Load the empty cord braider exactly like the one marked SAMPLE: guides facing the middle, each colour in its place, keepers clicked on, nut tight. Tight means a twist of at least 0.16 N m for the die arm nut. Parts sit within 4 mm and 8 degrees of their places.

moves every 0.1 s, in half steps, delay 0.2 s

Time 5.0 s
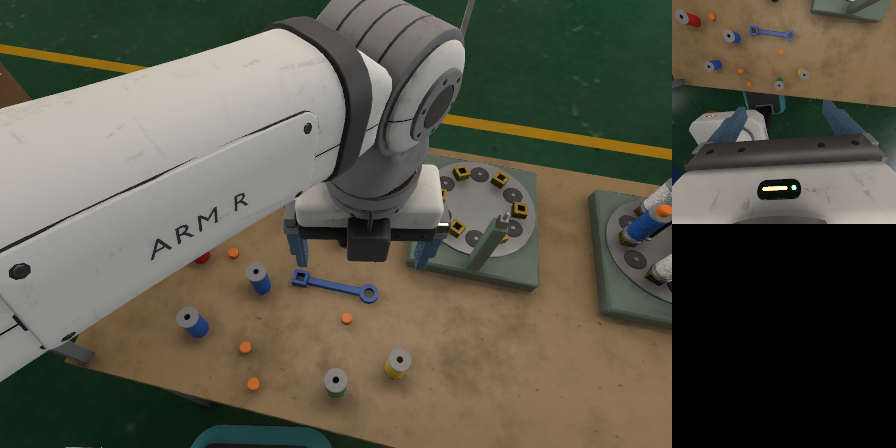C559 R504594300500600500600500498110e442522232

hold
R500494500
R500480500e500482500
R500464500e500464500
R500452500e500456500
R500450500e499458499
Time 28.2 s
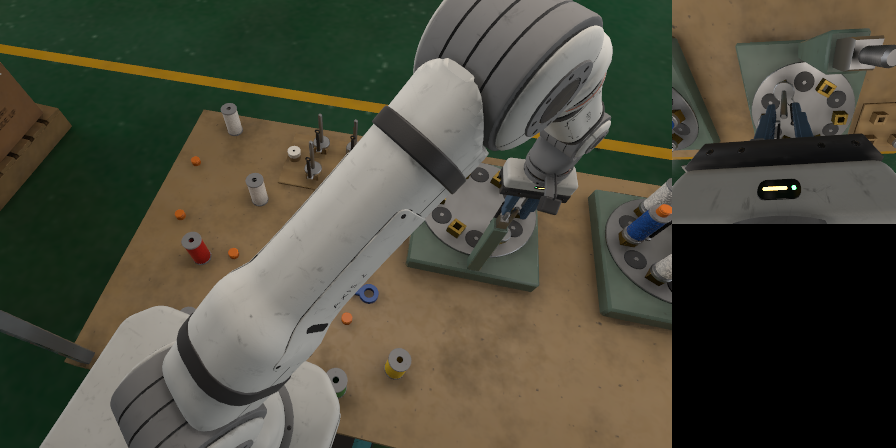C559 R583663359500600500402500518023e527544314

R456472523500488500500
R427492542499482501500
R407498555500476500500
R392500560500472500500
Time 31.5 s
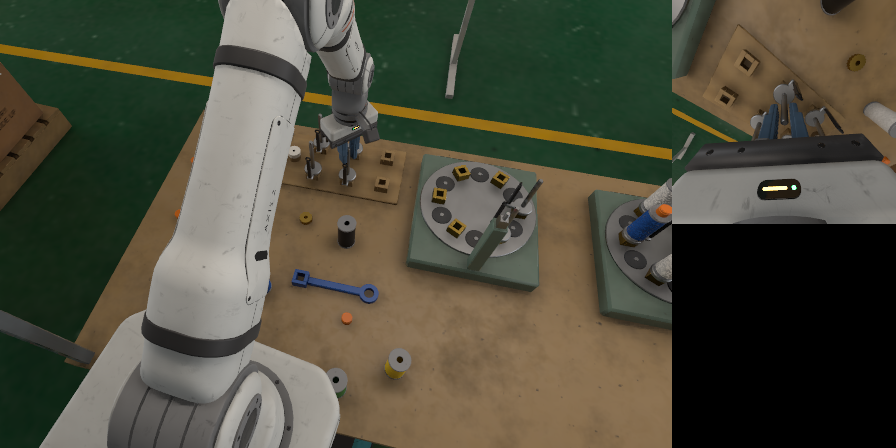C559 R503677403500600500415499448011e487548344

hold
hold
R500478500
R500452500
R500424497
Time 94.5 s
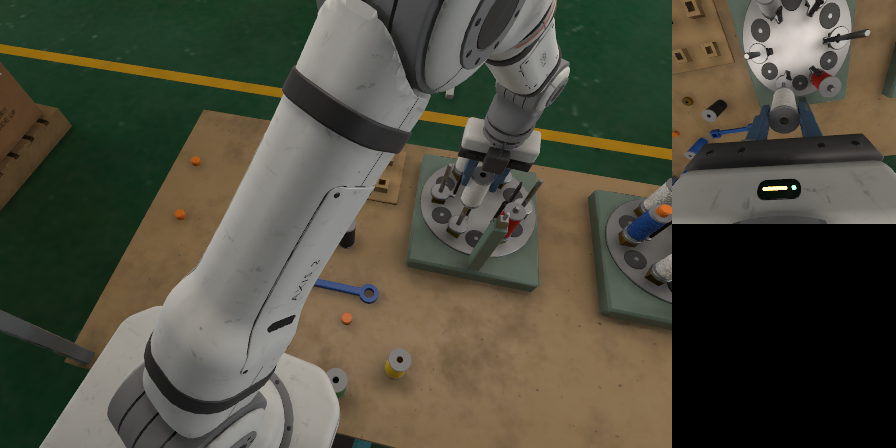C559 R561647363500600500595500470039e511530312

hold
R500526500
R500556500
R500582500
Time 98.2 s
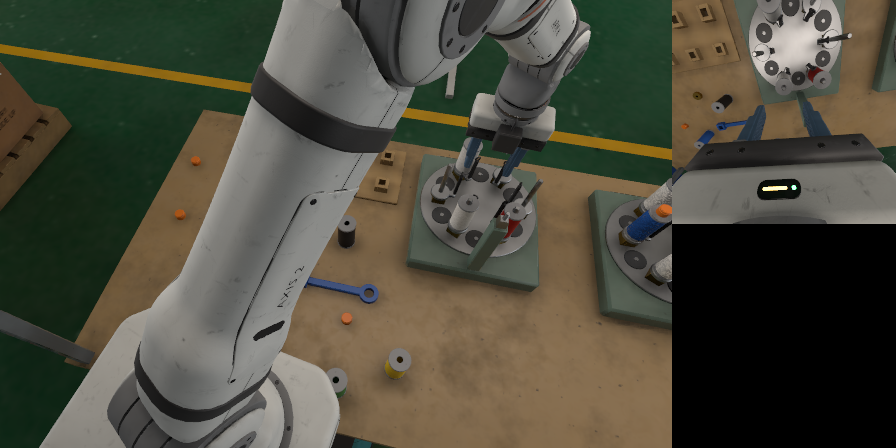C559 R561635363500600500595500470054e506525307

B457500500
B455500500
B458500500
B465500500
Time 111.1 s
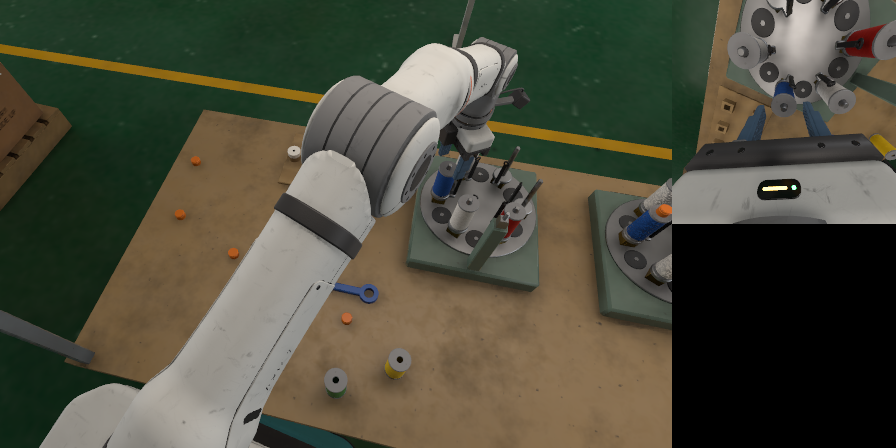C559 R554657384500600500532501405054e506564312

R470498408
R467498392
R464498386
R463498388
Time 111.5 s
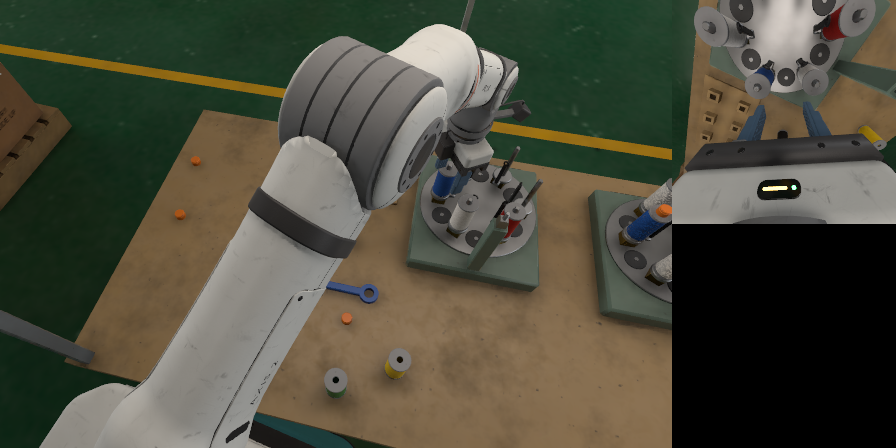C559 R549655370500600501532501405054e503549304

R463500388
R464500386
R464500386
R463500388
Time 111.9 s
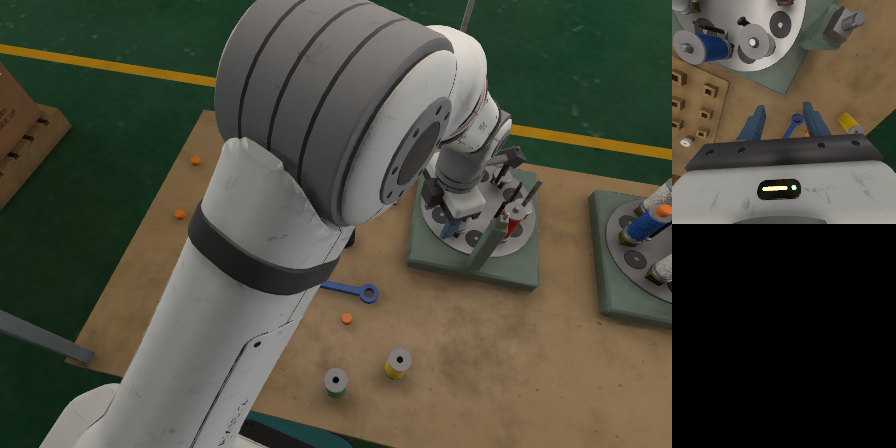C559 R543655349500600501532501405054e499534291

R464504389
R466524388
R466546388
R467570395
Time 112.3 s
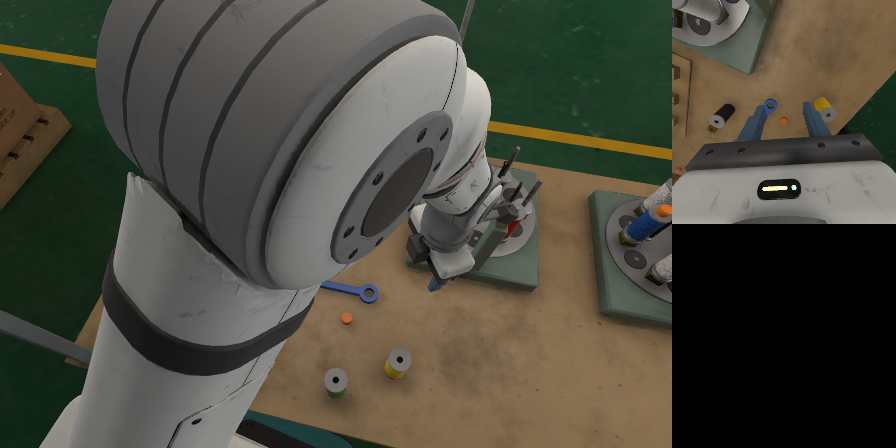C559 R534656321500600501532501405054e495524279

R470580408
R476566432
R486542458
R494520481
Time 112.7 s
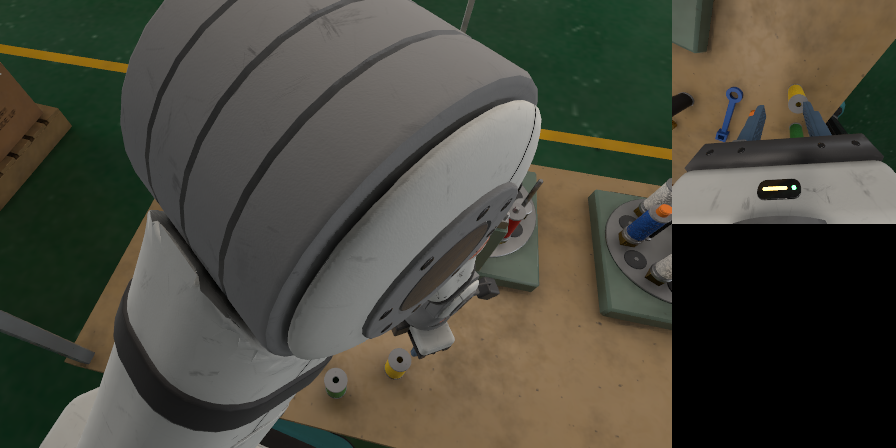C559 R527669299500600501532501405054e500525275

R497506494
hold
hold
R500516500
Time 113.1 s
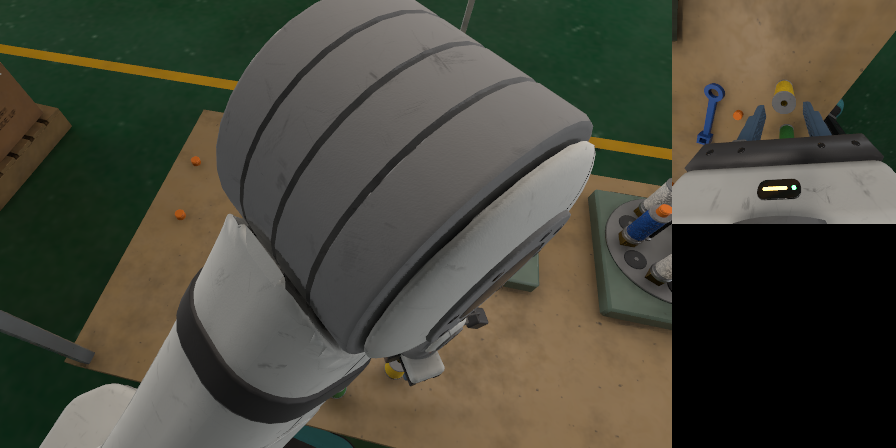C559 R525675293500600500532500405054e504527276

R501534501
R501548501
R500552500
R499540499
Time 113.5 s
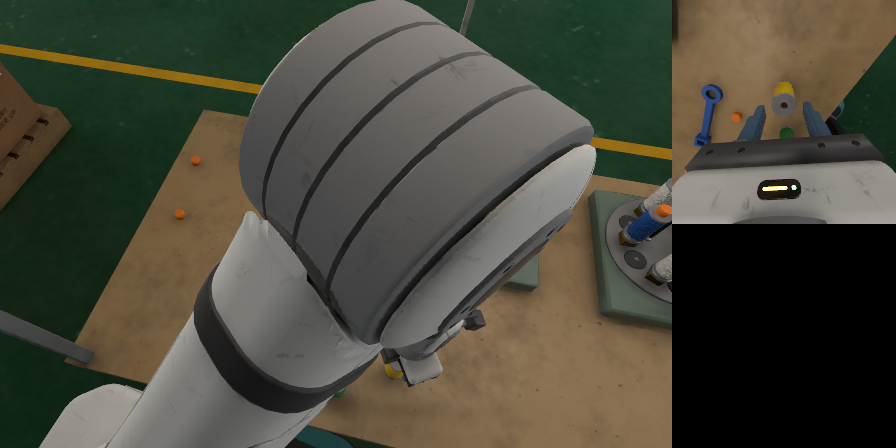C559 R525678293500600500532500405054e506530278

R500524500
hold
R500502500
R500500500500500500460
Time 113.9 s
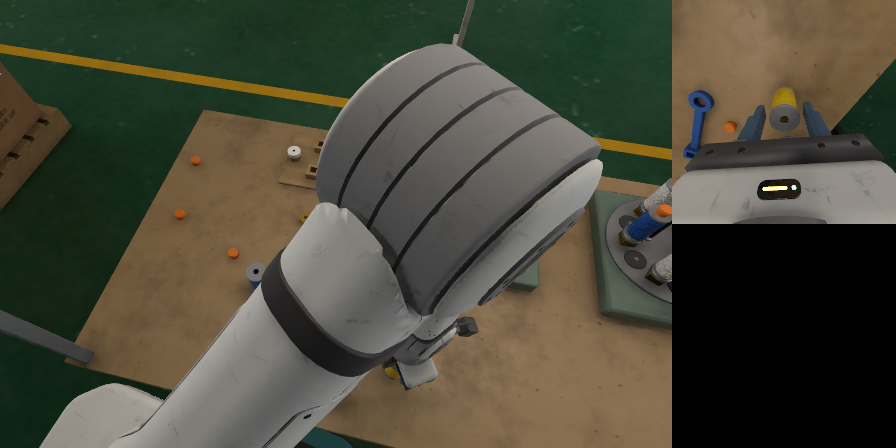C559 R525687293500600500532500405054e512537282

R500500500500500500460
R500500500500500500460
R499500499500500500460
R499500499500500500460
R500500500500500500490
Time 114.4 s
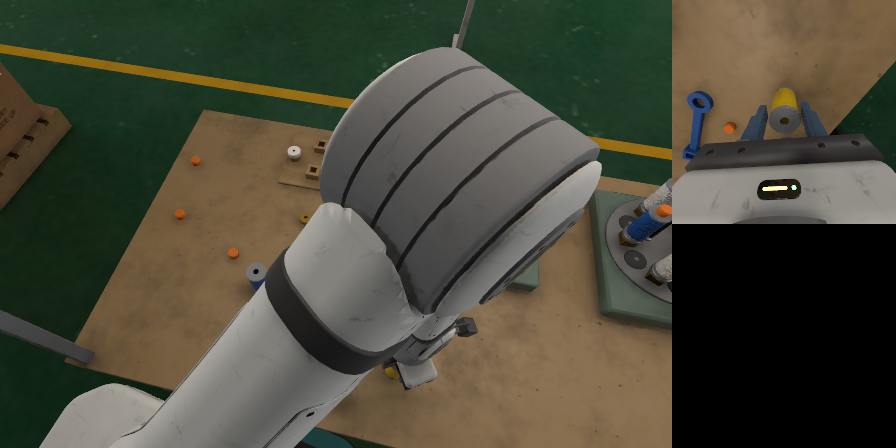C559 R525687293500600500532500405043e512537282

R501500499500500500490
R501500499500500500490
R500500500
hold
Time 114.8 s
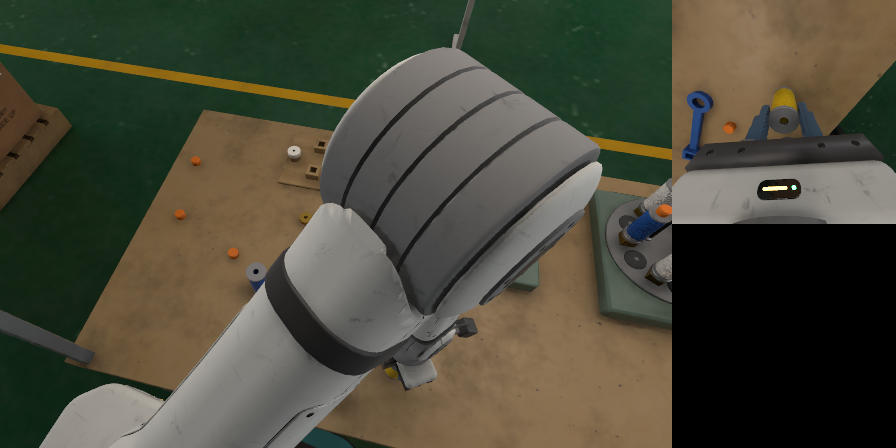C559 R525687293500600500532500405039e512537282

hold
hold
hold
R500482500
R500468500
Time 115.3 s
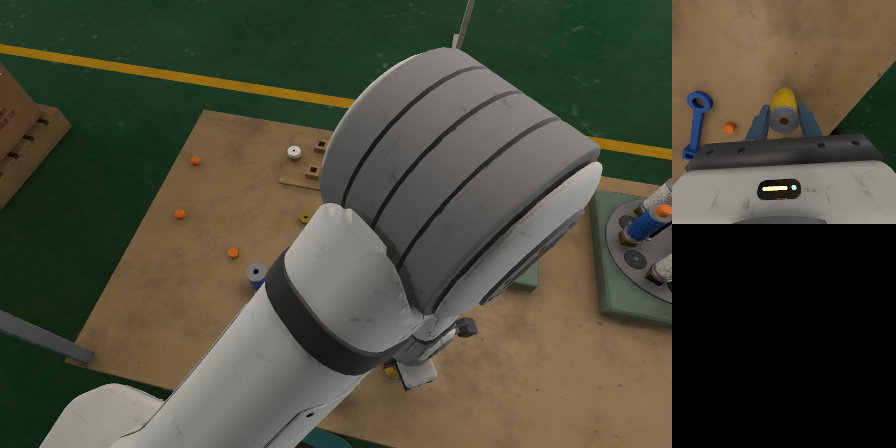C559 R525687293500600500532500405039e512537282

R499468499
R499478499
R500488500
hold
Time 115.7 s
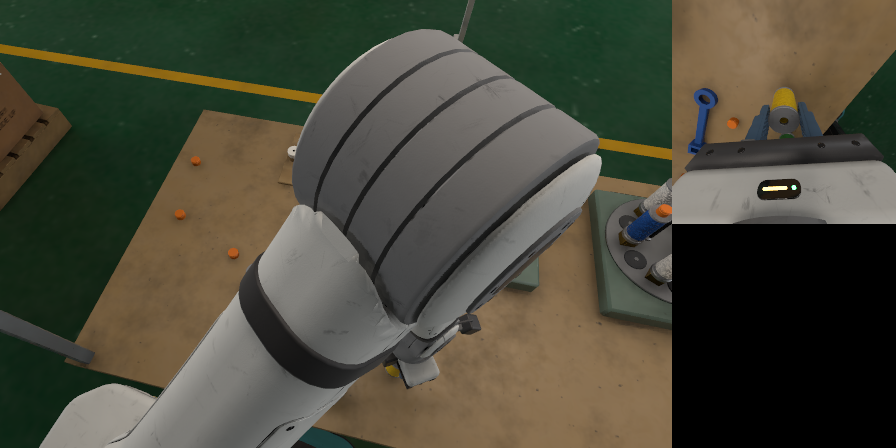C559 R525683293500600500532500405039e509533280

hold
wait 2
B500500499
B506500490
B516500473
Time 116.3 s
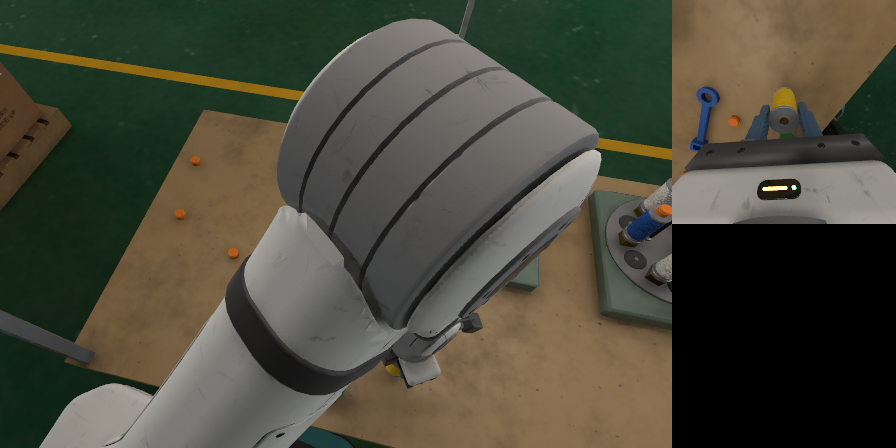C559 R525681293500600500532500405039e508532279

R503502503 B527499452
R504502502499500501500 B534499434
B538498422
B538496416
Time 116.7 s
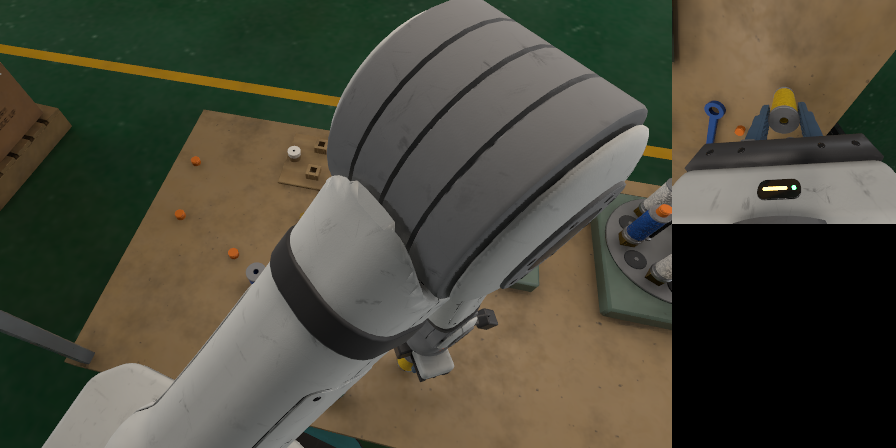C559 R533681296500600500526500403039e513532282

R501500499 B534495423
B525494437
B513492464
R499498499
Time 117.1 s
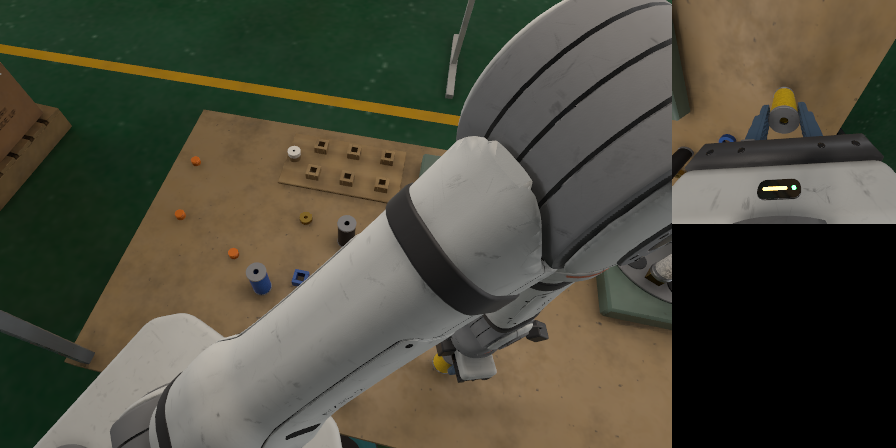C559 R549681294499600500508500400039e527532285

R497498500
hold
hold
hold
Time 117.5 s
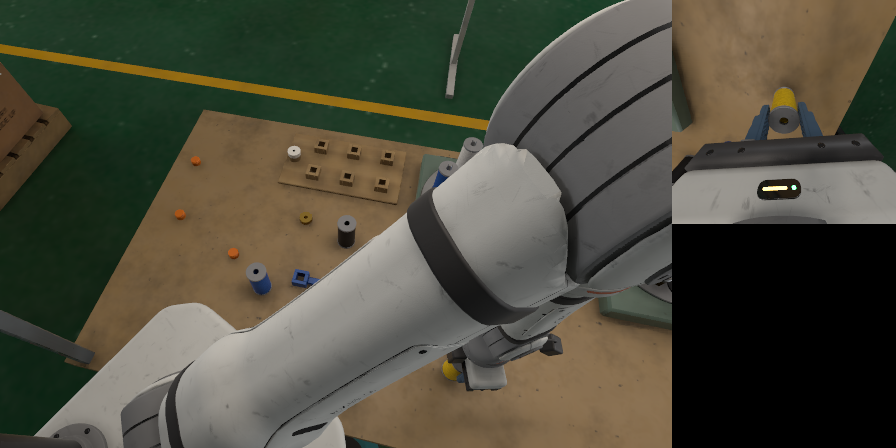C559 R551681292500600500503500400039e531532283

hold
hold
hold
R512484511 B500500500
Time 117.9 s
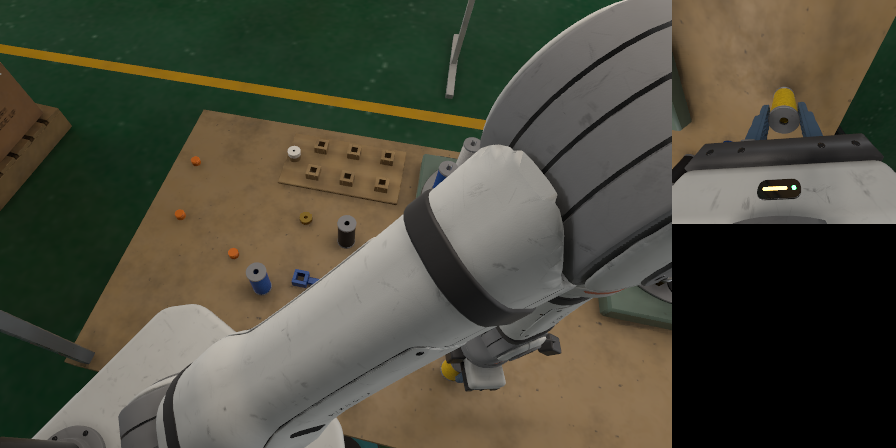C559 R551681292500600500504500400039e530532283

R527468524500498500500
R550448546500494500500
R570438571500492500500
R581432589500492500500
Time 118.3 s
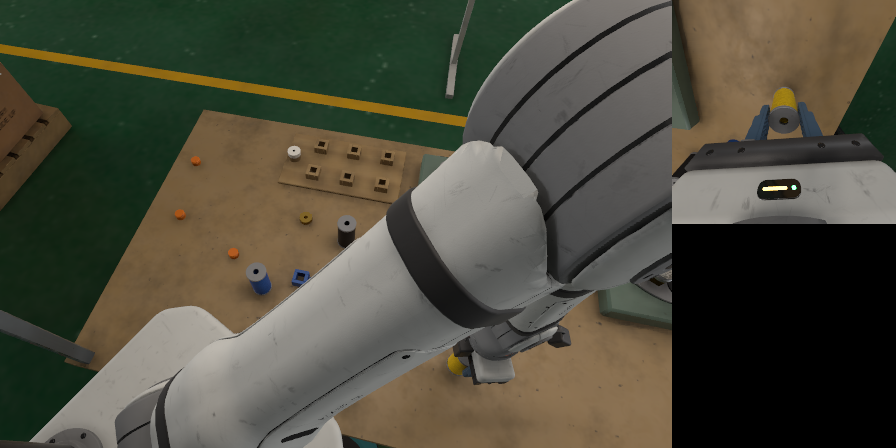C559 R554676294499600500505500400039e528530282

R579430593500490500500
R576430599500490500500
R570432604501490499500
R560432608501490499500
